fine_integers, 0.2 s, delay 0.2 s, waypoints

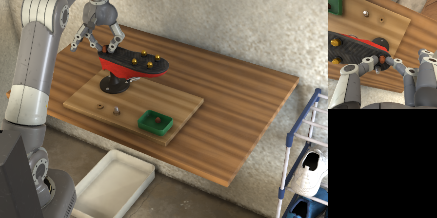R 675 -49 192, 0 0 -100, 9 100 0, 19, tips 0 -23 175, 30 103 173, 0 19 177, -30 105 172. Camera -823 -575 1211, 75 17 -64, 19 -98 -3
67509,-4872,19172,1401,31361,19,1869,0,-2340,17518,3034,10302,17298,0,1858,17686,-3035,10471,17178

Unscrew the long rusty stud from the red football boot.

67565,-4875,19210,14165,28014,5,1450,0,-2039,17517,3034,12503,15698,0,1754,17782,-3034,12468,15680
